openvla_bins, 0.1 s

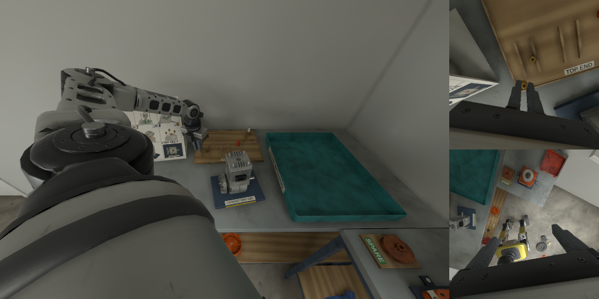R 370 51 -42, 0 74 67, 60 53 -59, 110. L -126 -8 719, 4 69 72, 88 32 -36, 12. Base. Head 53 42. Camera 550, 0 -74 -67

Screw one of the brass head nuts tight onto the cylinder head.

128 128 128 128 128 128 255 135 121 112 128 123 124 15 128 128 128 128 128
